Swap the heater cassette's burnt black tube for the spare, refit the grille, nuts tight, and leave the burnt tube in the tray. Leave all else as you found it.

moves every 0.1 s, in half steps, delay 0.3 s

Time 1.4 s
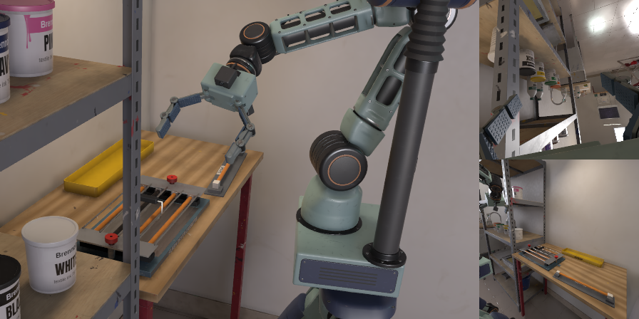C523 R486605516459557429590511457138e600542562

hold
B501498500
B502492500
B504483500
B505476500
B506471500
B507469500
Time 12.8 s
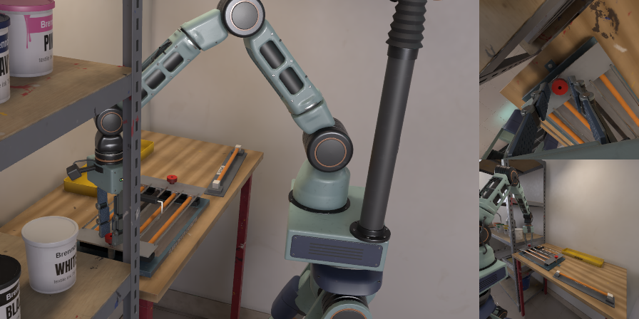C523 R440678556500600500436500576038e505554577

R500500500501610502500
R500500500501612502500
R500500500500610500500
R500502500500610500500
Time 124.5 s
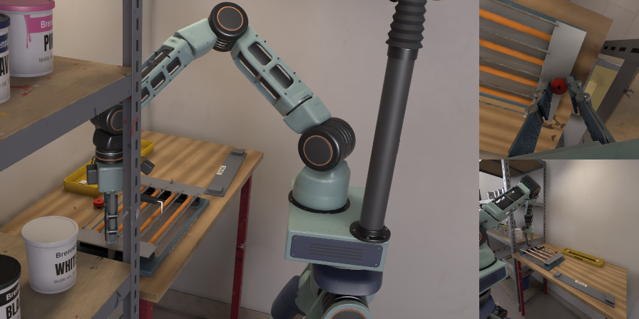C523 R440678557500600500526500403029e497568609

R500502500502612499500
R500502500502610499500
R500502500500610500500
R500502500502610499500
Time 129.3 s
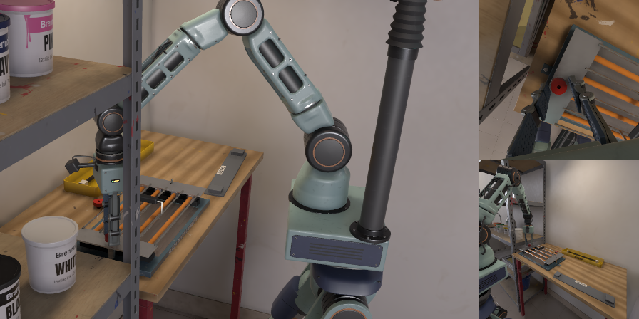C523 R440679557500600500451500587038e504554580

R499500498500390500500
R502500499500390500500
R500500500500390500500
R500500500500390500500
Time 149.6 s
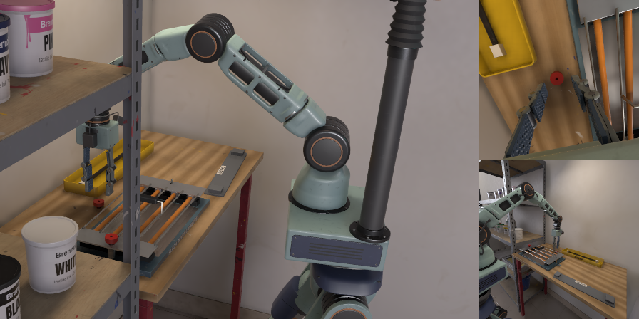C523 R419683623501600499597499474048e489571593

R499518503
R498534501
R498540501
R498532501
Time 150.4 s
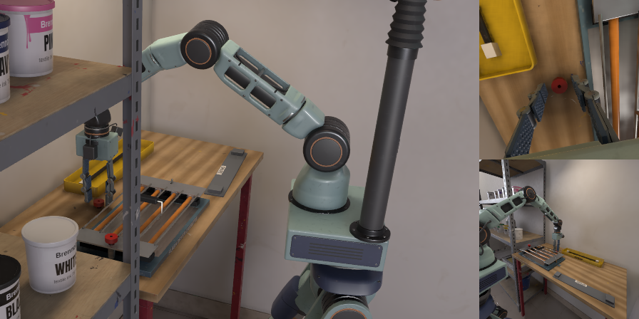C523 R418691624500600500597500476048e487576594

R500500500500498500460
R500500500500500500460
R500498500500500500463
R500500500
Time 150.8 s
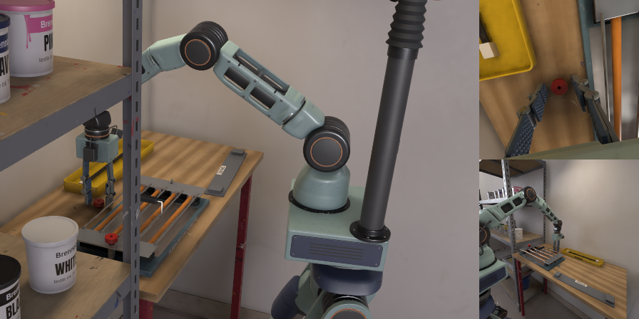C523 R418692624500600500597500477047e486576594

hold
hold
hold
R500476500500486500500
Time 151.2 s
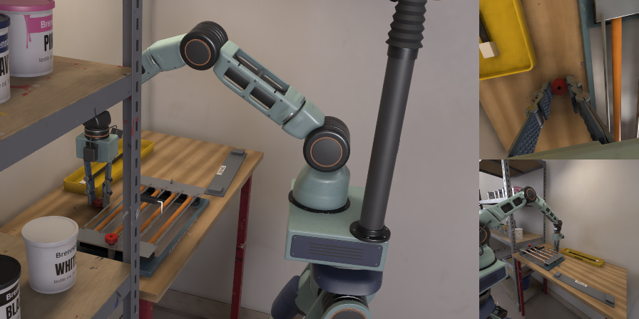C523 R418692624500600500597500477029e486576594

R500452500500472500500
R503440501500466500500
R506442503500464500500
R517446509500464500500
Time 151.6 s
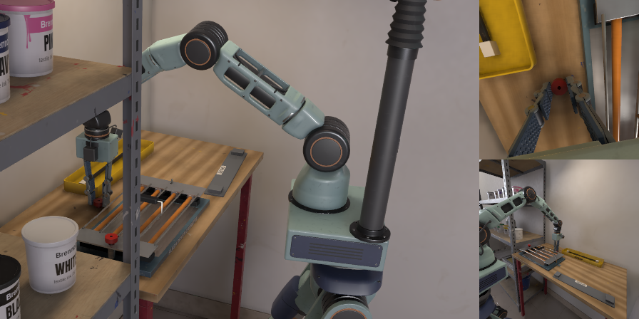C523 R418690624500600500598500481029e487575594

R529454514499466498500
R541466520499466498500
R550482522499464498500
R553494525500464500500
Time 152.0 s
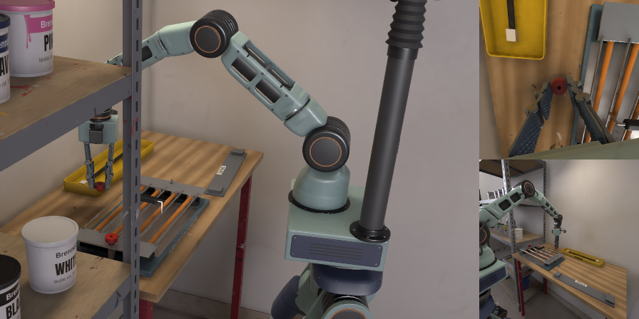C523 R420678624499600500600500507029e493568595

R554500526500466500500
R554500526499466498500
R554500526499466498500
R554502526500466500500
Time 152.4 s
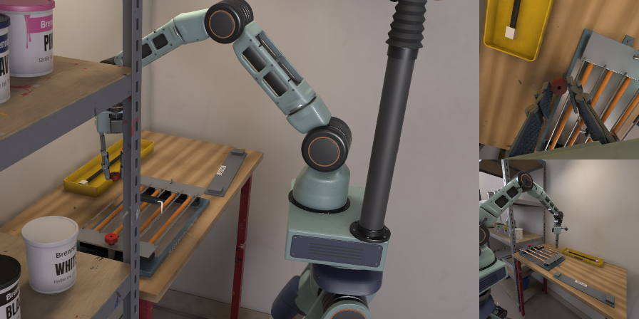C523 R430673629500600500594500534029e500560598

R554500526500466500500
R553500525499466498500
R553502525499466498500
R553502527500464500500
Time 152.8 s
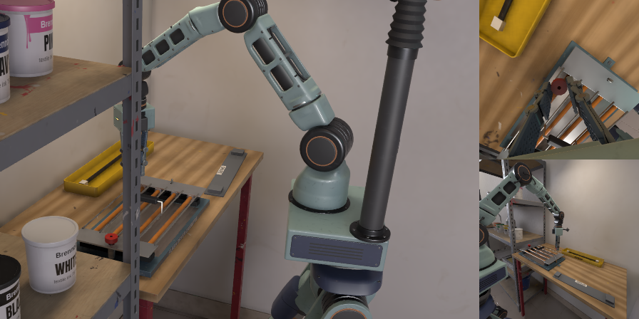C523 R442673635500600500582500557029e508555602

R553500525500464500500
R547500521500466500500
R537500516499468498500
R519500510501480497500
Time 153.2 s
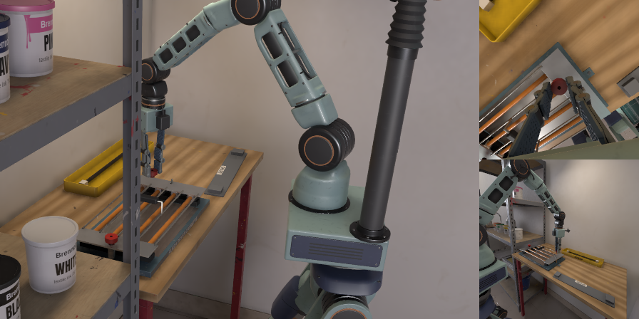C523 R454674640500600500564500576029e515551605

hold
hold
R514502496500500500500
R529502490
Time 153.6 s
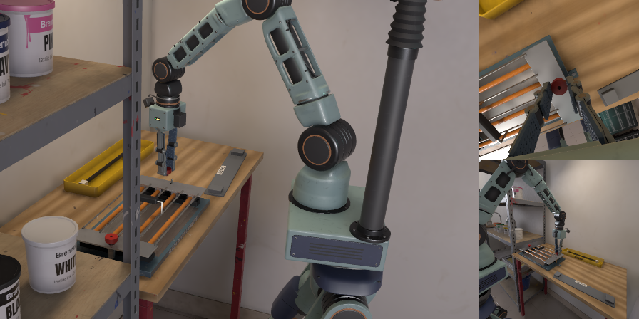C523 R462674644500600500546500589029e520549607

R525502490499500503500
R511504496
R500510500
R497512502
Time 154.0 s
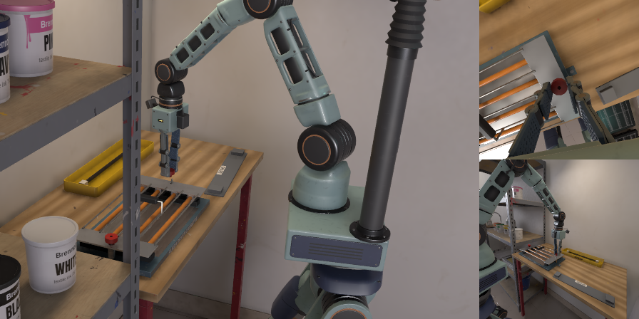C523 R465674643500600500546500589029e522548606

R498512501
R502508499
R502504499
hold
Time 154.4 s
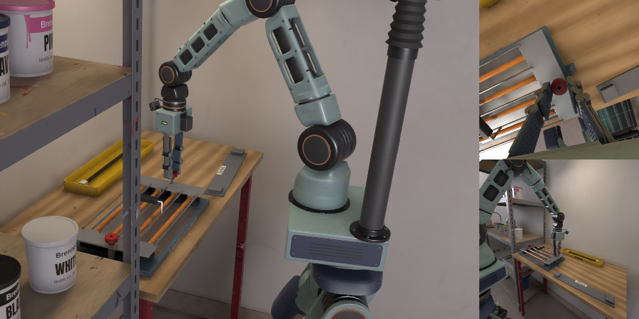C523 R466676642500600500546500589029e522548607

hold
R500506500
R500510500500508500500
R500506500500546500500
R500502500500586500500
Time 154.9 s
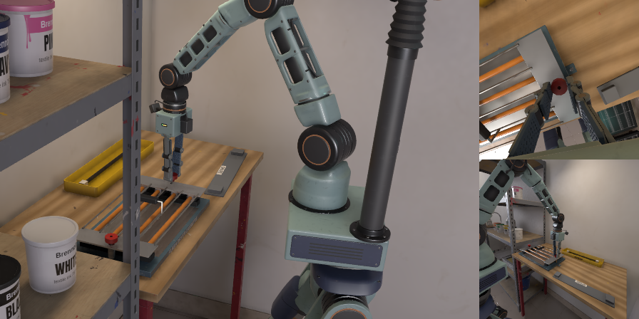C523 R466677642500600500546500589029e521548607

R502502499500606500500e488502484
R502502499500608500500
R502502499500610500500
R502502499499610498500
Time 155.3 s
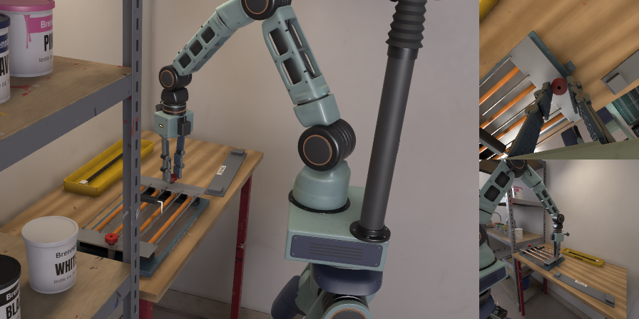C523 R466678642500600500573500568029e519549605

R502502499499610498500
R502502499502610499500
R502502499502608499500
R502502499499610498500
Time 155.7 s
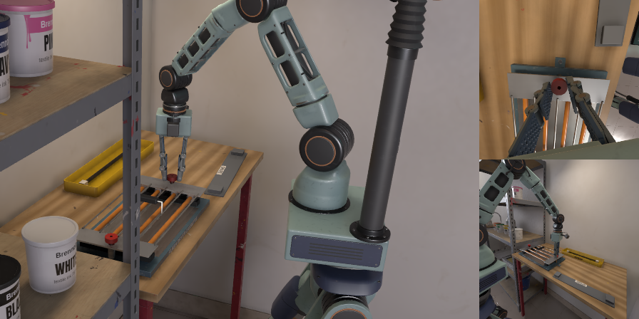C523 R466678642499600500600500494029e516549601

R500502500499610498500
R502502499501608497500
R502502499501608497500
R502502499500600500500
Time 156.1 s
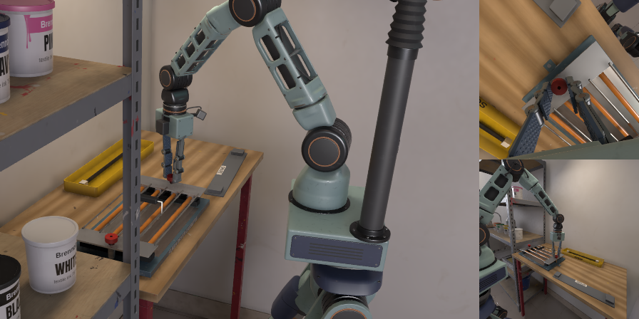C523 R466678642499600500562500422029e513550595

R500502500500564500500
hold
hold
hold
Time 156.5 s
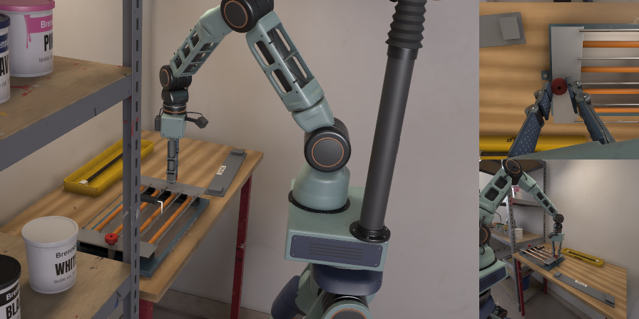C523 R466678642499600500488500401029e509552589

R500502500499506498510
R500502500499504498509
R500500500500462500500
R501498502500414500500e520488527
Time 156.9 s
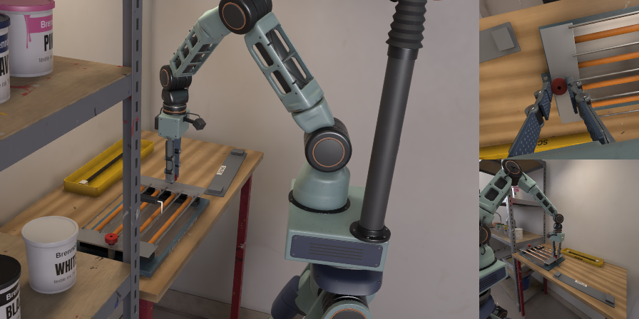C523 R466678642499600500478500403029e508552589

R501500502500394500500
R498500501500390500500
R497500499498390501500
R500498500498388501500
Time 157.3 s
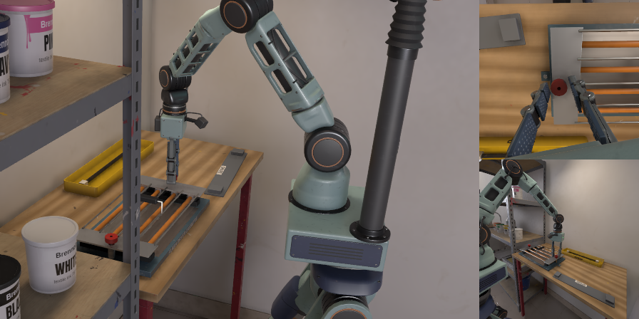C523 R467678642500600500506500400039e509552591

R501500502498390501500
R500500500500388500500
R499500498500390500500
R499500498498390501500
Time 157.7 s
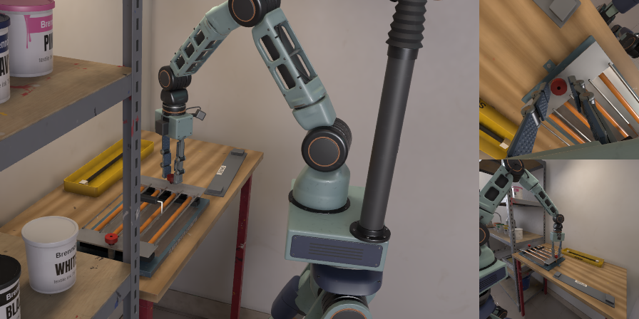C523 R466678642500600500578500437038e513550597

R500500500498390501500
R501500502500392500500
R500500500500390500500
R500500500498390501500
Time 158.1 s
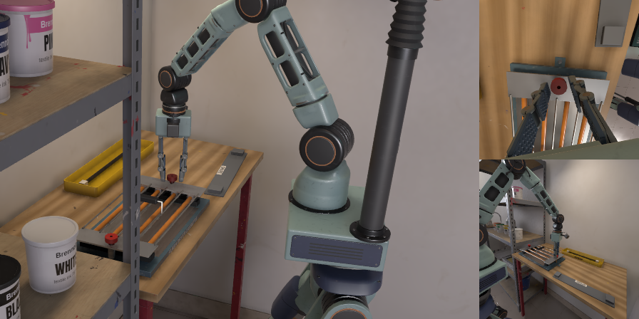C523 R466678642500600500599500516038e517549602

R500500500498388501500
R500500500500390500500
R500500500500390500500
R500500500500390500500
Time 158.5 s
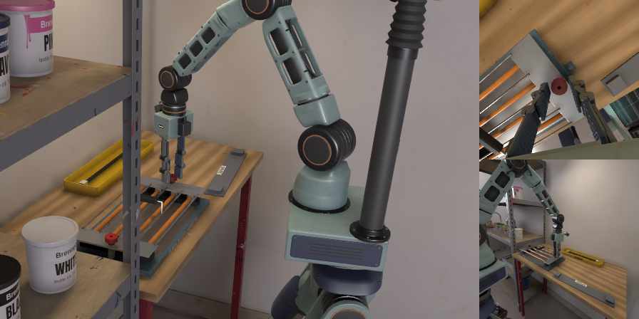C523 R466678642500600500555500584038e521549607

R500500500500390500500
R499500498500390500500
R500500500500390500500
R500500500500390500500
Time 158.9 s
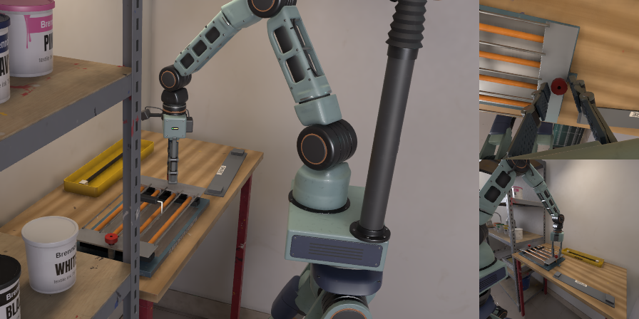C523 R466678642500600500474500597038e524549612

R500500500498388501500e522508534
R500500500498388501500
R501500502500390500500
R497498499500390500500
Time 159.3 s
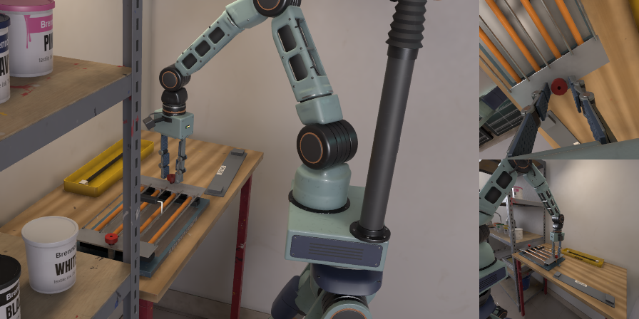C523 R466678642500600500411500546038e527550618

R497500499500390500500
R500500500500396500462
R500500500499430503500
hold
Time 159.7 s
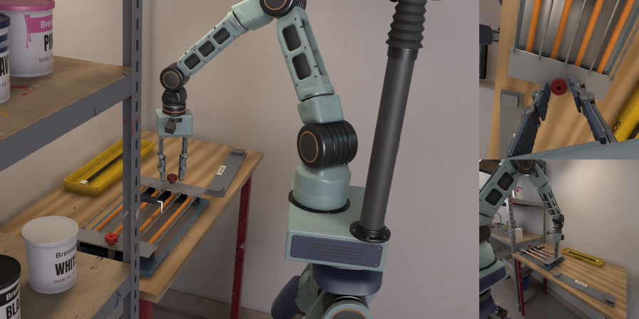C523 R466678642500600500406500465038e531552624

R499500498500534500500
R499500498499586498500
R499502498500608500500
R499502498500612500500
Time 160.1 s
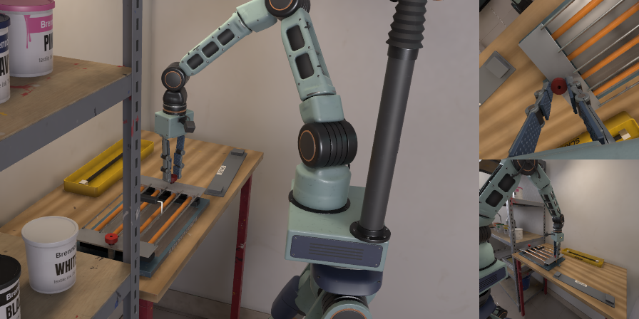C523 R467678642499600500436500423027e534554629

R499502498499612498500
R499502498500612500500
R499502498500612500500
R499502498499612498500
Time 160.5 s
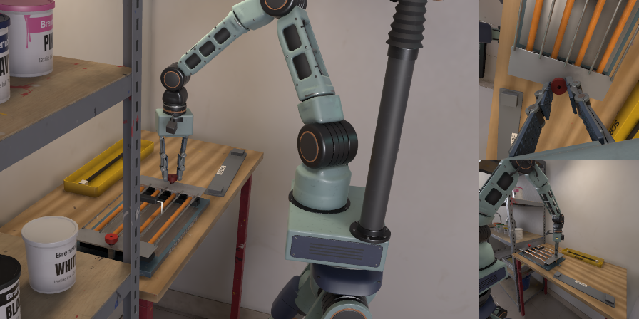C523 R467678642500600500401500483027e530552623

R499502498499614498500
R499502498499612498500
R499502498499612498500
R499502498499614498500e486500483
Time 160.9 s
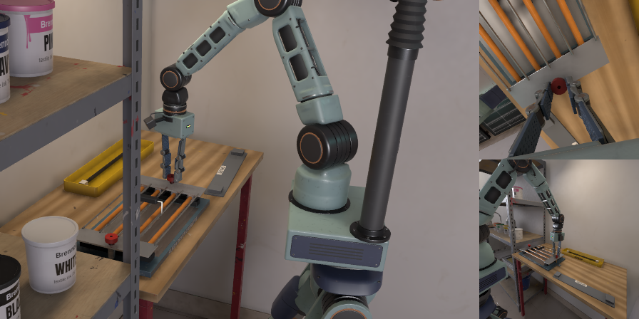C523 R467678642500600500422499562027e527550616

R499502498500612500500
R500502500500612500500
R500502500500612500500
R500502500500612500500
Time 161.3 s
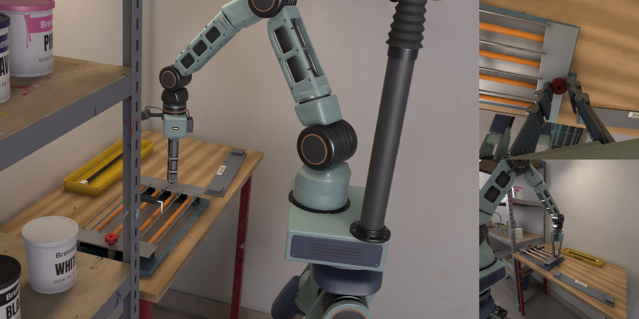C523 R467678642500600500494500600027e523549611

R500502500500612500500
R500502500500610500500
R500502500500612500500
R500502500500610500500
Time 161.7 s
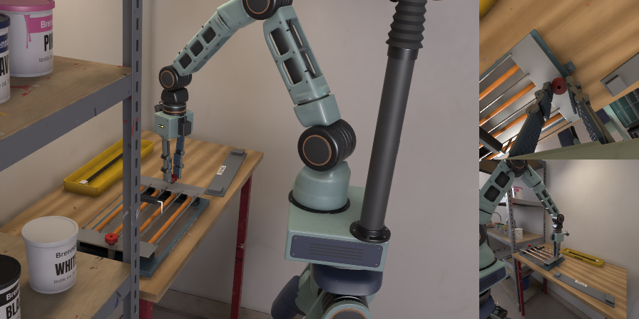C523 R466678642500600500570500571027e520549606

R500502500500612500500
R501502502500612500500
R503502501502610499500
R503504501502610499500
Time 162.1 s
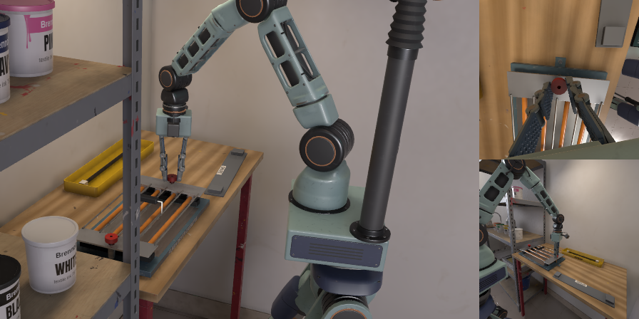C523 R466678642500600500600500496027e516549601

R503504501499612498500
R503504501499612498500
R503504501502610499500
R503504501501604497500e483508478
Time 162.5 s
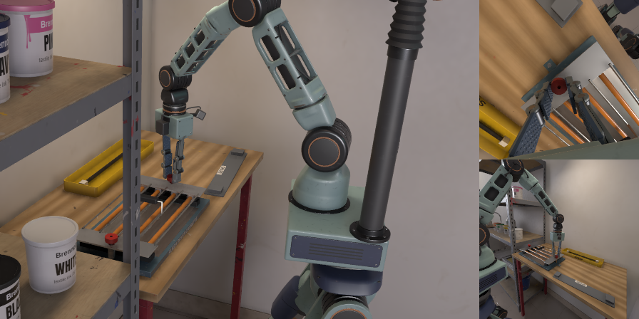C523 R466678642499600500564500424027e513550595

R503502501501564497500
R503502501500522500500
R503502501500504500500
hold
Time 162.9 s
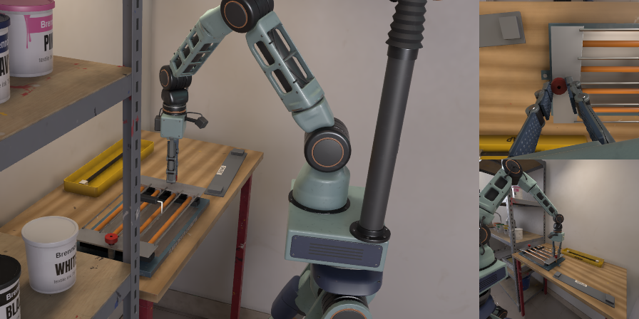C523 R466678642499600500488500401027e509552590

R503502501501500497511
R503502501501506497500
R503502501500502500500
R499500498500462500500
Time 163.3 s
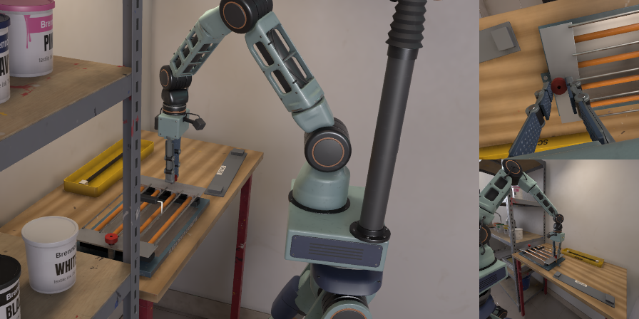C523 R466678642499600500477500403027e508552589

R499500498500416500500
R500500500498392501500
R501500502498390501500
R498500501500388500500
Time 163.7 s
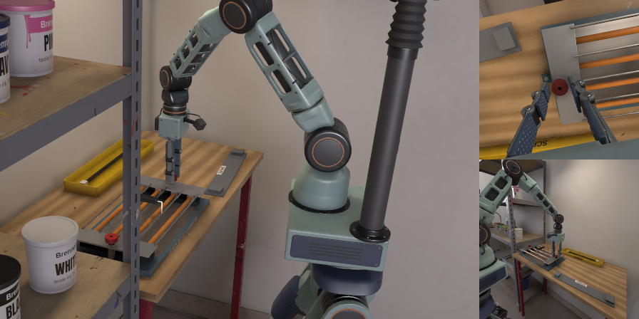C523 R466679642500600500486500401038e508552590

R499500498500388500500
R500500500500388500500
R501500502498390501500
R500500500498390501500
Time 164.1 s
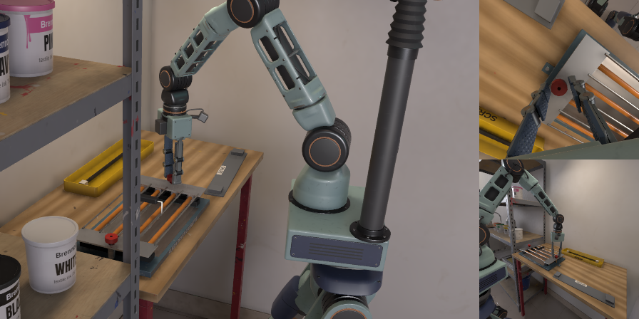C523 R466679642500600500563500422038e512550596

R500498500500390500500
R499500498500388500500
R499500498500388500500
R500500500500390500500
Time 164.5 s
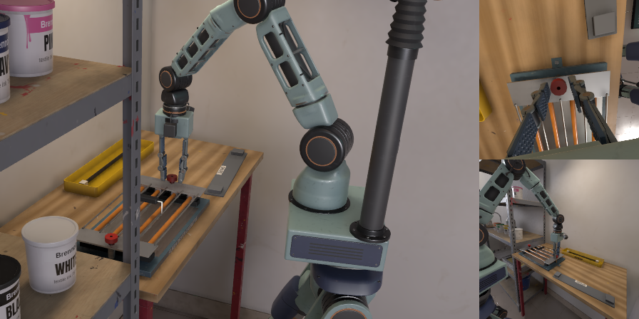C523 R466679642500600500600500494038e516549601

R500500500498390501500
R500500500497388499500
R500500500500390500500
R500500500500390500500
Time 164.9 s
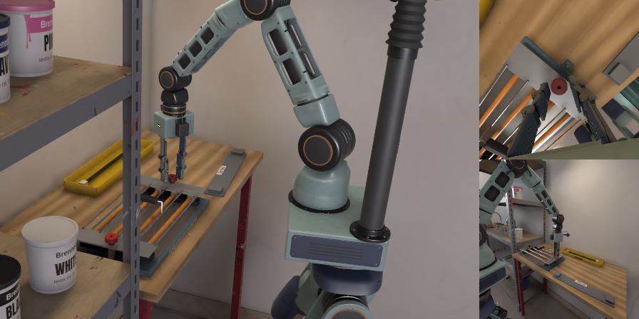C523 R466679642500600501571500570038e520549606

R500500500500390500500
R498500501500390500500
R500500500500390500500
R500500500500390500500
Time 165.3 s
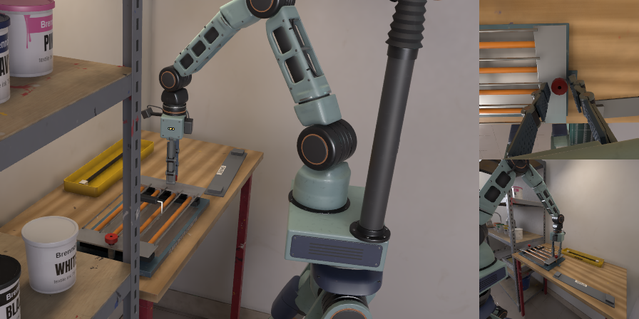C523 R466679642500600500495500600038e523549611

R500500500498388501500
R500500500498390501500e522508534
R500500500500388500500
R500500500500390500500
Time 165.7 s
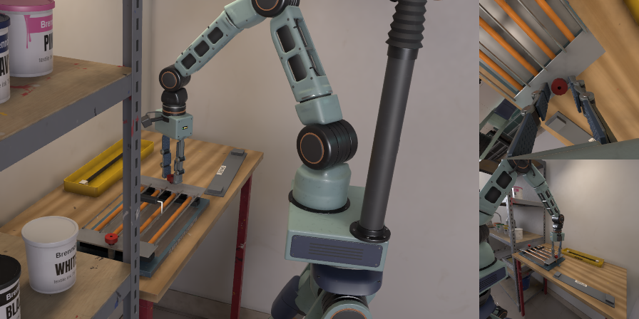C523 R466679642500600500423500564038e526550616

R498500501500390500500
R500500500498390501500
R500500500498394501462
R500500500501428502500
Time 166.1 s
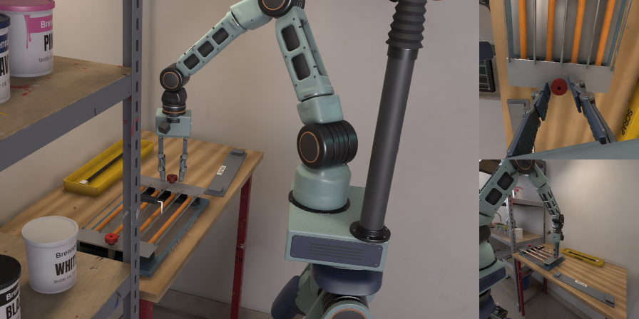C523 R466679642500600500401500485038e530552623

hold
R499500498500534500500
R499500498499586498500
R499500498500608500500
